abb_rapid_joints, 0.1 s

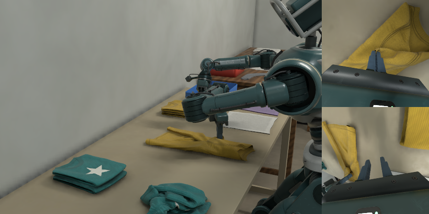R joints 77 51 -82 81 -75 75 15, 521 -239 92, -1 43 -90, 18 -89 -42, 29. L joints 74 17 -92 108 73 -80 -58, 352 -29 47, 0 -15 -99, -51 85 -13, 2. Torso joints 356. Base. Camera -110 1513 676, 41 -86 -30, -90 -43 0
T_ROB_R: MoveAbsJ [76.5,51.3,-82.4,81.2,-74.8,74.7,15.1], vmax, fine, tool0;
T_ROB_R: g_MoveTo 28.5;
T_ROB_L: MoveAbsJ [73.7,17.3,-91.6,108.0,73.0,-80.4,-58.3], vmax, fine, tool0;
T_ROB_L: g_MoveTo 2.0;
Set_torso [355.7];
Set_base [0.0,0.0,0.0];

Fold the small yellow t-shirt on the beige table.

T_ROB_L: g_MoveTo 28.0;
Set_base [0.1,-0.1,0.0];
